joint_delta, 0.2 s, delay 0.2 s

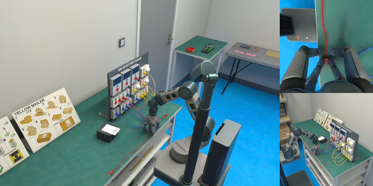R joints 109 -113 27 110 -1 43 48, 378 -124 21, 0 2 -100, 73 -68 -1, 28, tips 0 -28 157, 28 0 158, 0 19 160, -19 0 159. Torso joints 585. Base. Camera -319 1044 1214, 49 -69 -53, -80 -60 4

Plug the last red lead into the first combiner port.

R496499499499506505496485t500500500i500500500m500483492r517500492 B500500500
